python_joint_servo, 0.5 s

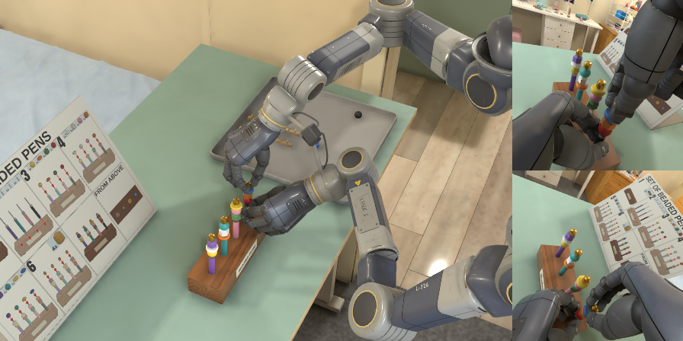R joints 48 83 -88 102 68 -61 28, 521 -127 157, -1 -1 -100, 87 49 -1, 5, tips 14 37 125, 24 56 126, 6 57 125, -10 40 64, -22 39 58. L joints -26 42 -56 70 -29 -97 154, 523 -127 86, 74 -35 -58, -43 -90 0, 5, tips 14 -37 124, 20 -56 125, 4 -58 125, -12 -52 122, -27 -53 109. Torso joints 627. Base. Camera 393 808 1111, 9 -71 -70, -99 -12 0
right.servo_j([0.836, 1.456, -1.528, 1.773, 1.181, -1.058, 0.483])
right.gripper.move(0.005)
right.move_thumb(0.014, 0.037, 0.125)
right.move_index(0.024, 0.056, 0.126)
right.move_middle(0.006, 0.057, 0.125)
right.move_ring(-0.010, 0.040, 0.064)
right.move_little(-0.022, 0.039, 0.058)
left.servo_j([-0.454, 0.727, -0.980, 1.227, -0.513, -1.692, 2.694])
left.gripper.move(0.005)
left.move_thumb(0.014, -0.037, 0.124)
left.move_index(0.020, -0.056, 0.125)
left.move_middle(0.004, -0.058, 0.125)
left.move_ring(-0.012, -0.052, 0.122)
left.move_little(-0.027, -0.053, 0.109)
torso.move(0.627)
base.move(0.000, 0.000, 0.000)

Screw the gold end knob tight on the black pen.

right.servo_j([0.505, 1.460, -1.530, 1.734, 0.831, -1.708, 1.648])
right.gripper.move(0.000)
right.move_thumb(0.015, 0.043, 0.123)
right.move_index(0.023, 0.052, 0.125)
right.move_middle(0.006, 0.055, 0.125)
right.move_ring(-0.010, 0.040, 0.062)
right.move_little(-0.021, 0.039, 0.056)
left.servo_j([-0.454, 0.725, -0.981, 1.225, -0.515, -1.689, 2.699])
left.gripper.move(0.000)
left.move_thumb(0.016, -0.054, 0.118)
left.move_index(0.020, -0.047, 0.122)
left.move_middle(0.005, -0.050, 0.122)
left.move_little(-0.029, -0.053, 0.109)
torso.move(0.628)
